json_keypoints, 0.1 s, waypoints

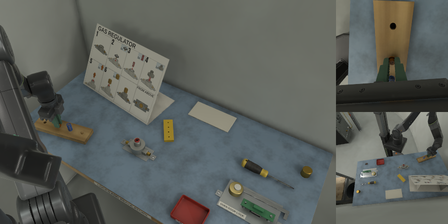R 534 -77 44, 0 -1 -100, 79 -61 0, 11. Base. Camera -413 -143 1010, 62 -29 -73, -42 -91 0
{"arm": {"points": [534.9, -76.5, 163.9, 522.1, -67.9, 43.9, 546.5, -86.6, 43.9]}, "base": [0.0, 0.0, 0.000]}

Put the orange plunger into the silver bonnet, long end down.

{"arm": {"points": [526.8, -86.0, 200.6, 517.7, -81.4, 80.6, 534.7, -92.1, 80.6]}}
